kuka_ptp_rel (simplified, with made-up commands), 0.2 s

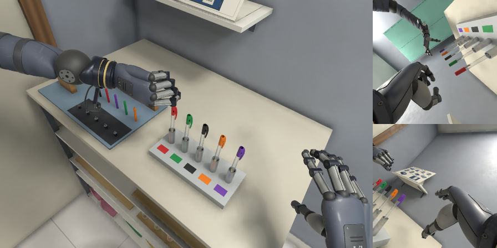R joints 11 61 -39 94 26 38 30, 542 -253 179, 68 60 -42, 31 28 91, 96, tips 15 -12 123, 21 106 124, 4 106 125, -13 107 122, -28 104 102. L joints 49 56 -74 114 -117 -2 92, 550 77 233, 93 -34 -13, 34 94 2, 8, tips 17 -31 106, 18 -63 107, 6 -44 74, -10 -40 66, -21 -39 59. Torso joints 815. Base. Camera 214 -182 553, 58 38 -72, 61 -79 8

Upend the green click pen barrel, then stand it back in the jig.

R: PTP_REL {A1 0.03, A2 -0.02, A3 -0.03, A4 -0.05, A5 -0.02, A6 0.02, A7 0.03}
L: PTP_REL {A1 1.01, A2 0.10, A3 -1.09, A4 0.25, A5 0.16, A6 -0.74, A7 0.21}
L: GRIP(7.7)
